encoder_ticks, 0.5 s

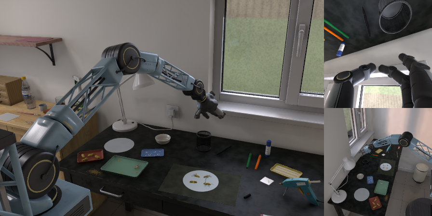R joints 2 59 -16 65 5 15 -73, 1076 -228 208, 63 -27 -73, 43 90 4, 5, tips 0 -17 170, 30 67 185, 0 11 168, -30 67 185. Torso joints 512. Camera -378 -690 865, 81 45 -37, 48 -88 -3
2073,2722,1868,2790,2102,2215,1218,5,0,-17,170,30,67,185,0,11,168,-30,67,185,512

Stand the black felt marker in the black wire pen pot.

2162,2799,1956,2646,2090,2325,1137,14,0,-24,175,30,54,187,0,14,171,-30,54,187,512
